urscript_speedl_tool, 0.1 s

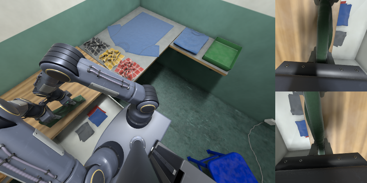R -463 646 203, 0 100 0, -76 0 65, 17. L -539 647 107, 0 100 0, 76 0 -65, 21. Base. Head -55 66. Camera 1533, 0 91 41, 100 0 0

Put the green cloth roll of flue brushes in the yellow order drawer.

speedl(in_tool([0.000, -0.120, -0.001, 0.00, 0.00, 0.00]), a=5) # right
rq_move(230) # right
speedl(in_tool([-0.006, 0.114, -0.005, 0.00, 0.00, 0.00]), a=5) # left
rq_move(221) # left
set_base([0.000, 0.000, 0.00])
set_head([0.00, 0.00])
